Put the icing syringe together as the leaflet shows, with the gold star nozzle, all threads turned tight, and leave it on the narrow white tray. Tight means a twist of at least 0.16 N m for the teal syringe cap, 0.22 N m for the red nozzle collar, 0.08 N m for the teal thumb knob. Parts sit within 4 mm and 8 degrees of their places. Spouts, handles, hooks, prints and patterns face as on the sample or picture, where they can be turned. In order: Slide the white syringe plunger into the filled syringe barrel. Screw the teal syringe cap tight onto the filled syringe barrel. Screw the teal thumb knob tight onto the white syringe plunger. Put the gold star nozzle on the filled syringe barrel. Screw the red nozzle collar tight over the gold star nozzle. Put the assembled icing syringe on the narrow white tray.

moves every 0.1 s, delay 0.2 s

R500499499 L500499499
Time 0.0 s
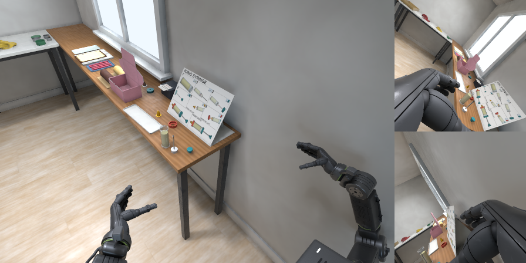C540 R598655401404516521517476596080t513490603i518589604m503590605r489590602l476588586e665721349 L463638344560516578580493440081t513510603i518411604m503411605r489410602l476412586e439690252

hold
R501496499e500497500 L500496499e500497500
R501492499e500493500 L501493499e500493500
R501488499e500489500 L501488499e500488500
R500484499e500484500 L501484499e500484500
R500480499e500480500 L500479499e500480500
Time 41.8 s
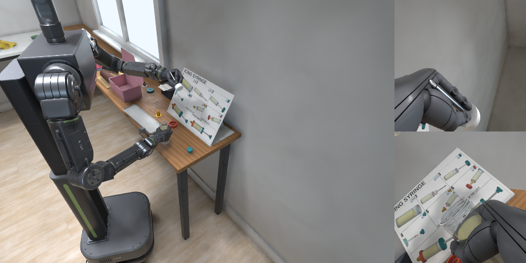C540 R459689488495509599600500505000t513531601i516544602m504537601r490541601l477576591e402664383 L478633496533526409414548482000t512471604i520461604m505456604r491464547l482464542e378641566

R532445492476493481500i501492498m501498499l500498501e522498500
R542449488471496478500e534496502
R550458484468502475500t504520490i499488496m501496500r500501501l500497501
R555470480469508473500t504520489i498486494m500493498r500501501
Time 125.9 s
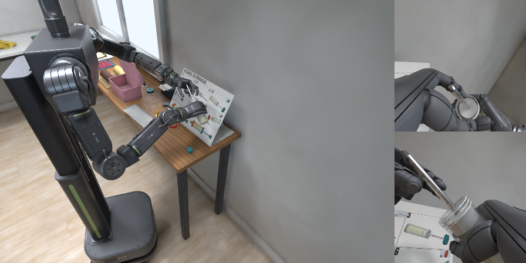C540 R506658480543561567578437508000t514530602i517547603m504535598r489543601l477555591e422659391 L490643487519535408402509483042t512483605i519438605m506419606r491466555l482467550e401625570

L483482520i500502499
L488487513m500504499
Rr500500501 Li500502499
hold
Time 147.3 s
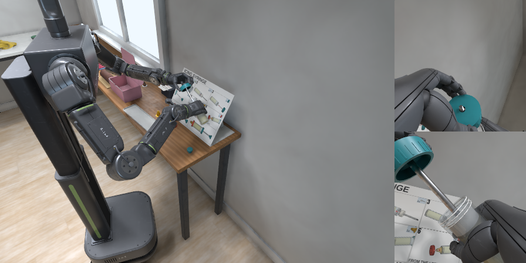C540 R503659480516576563584456532000t513530602i517547603m504535598r489541600l477554591e442645378 L487635494541518410415542470045t511492604i520436606m505433605r492464547l482465542e385641561

L498501498
L497502496
L498502496
hold
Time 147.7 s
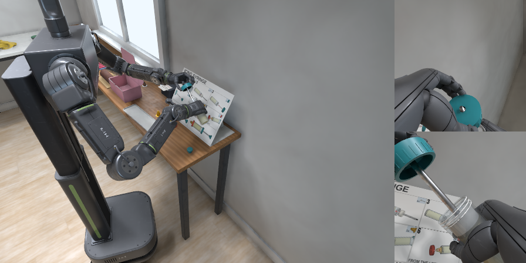C540 R503659480516576563584456532000t513530602i517547603m504535598r489541600l477554591e442645378 L489635495541518410415542470045t512492604i520436605m505433605r492464547l482465542e386641561

hold
hold
L499500499
hold
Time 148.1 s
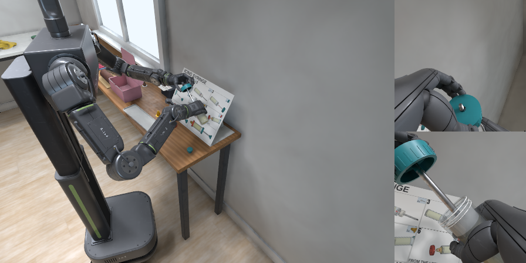C540 R503659480516576563584456532000t513530602i517547603m504535598r489541600l477554591e442645378 L489636494541518410415542470045t512492604i520436605m505433605r492464547l482465542e386642561

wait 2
L502503495
L505507490
L508512483
L510516479
L510516479
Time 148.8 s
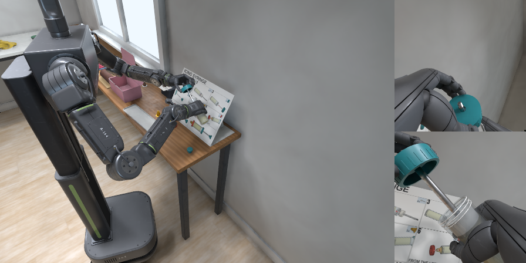C540 R503659480516576563584456532000t513530602i517547603m504535598r489541600l477554591e442645378 L489637493541518410415543470045t512492604i520436605m505433605r492464547l482465542e387642560

L509514482
L506509488
hold
hold
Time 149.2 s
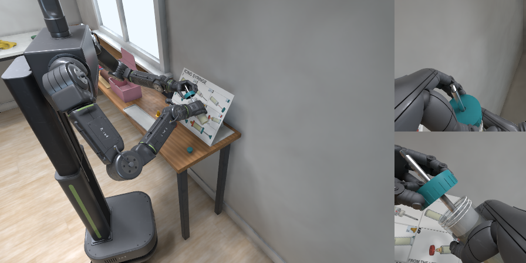C540 R503659480516576563584456532000t513530602i517547603m504535598r489541600l477554591e442645378 L493642486541518410415543470045t513492604i520436605m505433605r492464547l482465542e390646554

hold
hold
L499500499498501500500
L499501498496502499500t501472494m500515495
L499503497494504498500
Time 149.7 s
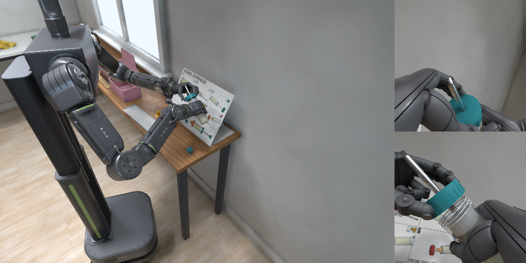C540 R503659480516576563584456532000t513530602i517547603m504535598r489541600l477554591e442645378 L494643485541518410415543470045t513492604i520436605m505433605r492464547l482465542e391647552

L499503497493504498500
L500504496
L501503496497502499500
L501503495
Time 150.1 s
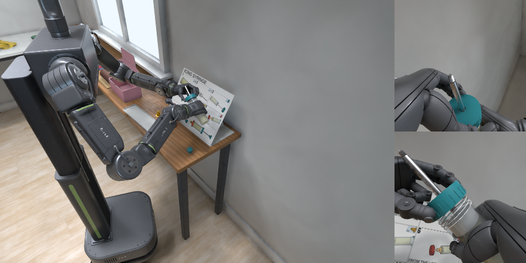C540 R503659480516576563584456532000t513530602i517547603m504535598r489541600l477554591e442645378 L494644484539514409414542470045t512492604i520436605m505433605r492464547l482465542e393647553

L501502496
L500502497
hold
hold
